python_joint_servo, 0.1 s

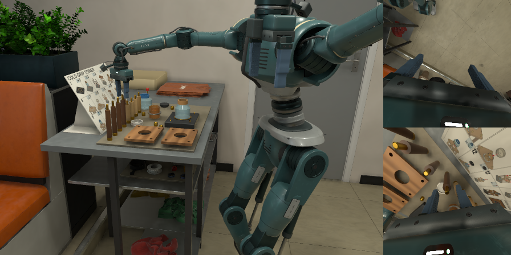R joints 88 51 -99 55 -85 81 -33, 559 -456 169, 0 0 -100, 60 -80 0, 42. L joints 25 118 -6 115 123 -97 19, 290 420 413, 0 0 -100, 0 100 0, 110. Torso joints 456. Base. Camera 603 1025 534, -23 -91 -34, -97 24 2
right.servo_j([1.541, 0.883, -1.727, 0.956, -1.483, 1.414, -0.578])
right.gripper.move(0.042)
left.servo_j([0.445, 2.067, -0.105, 2.012, 2.142, -1.699, 0.340])
left.gripper.move(0.110)
torso.move(0.456)
base.move(0.000, 0.000, 0.000)

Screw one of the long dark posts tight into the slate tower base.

right.servo_j([1.477, 0.863, -1.727, 0.925, -1.483, 1.351, -0.588])
left.servo_j([0.447, 2.067, -0.106, 2.012, 2.142, -1.700, 0.340])
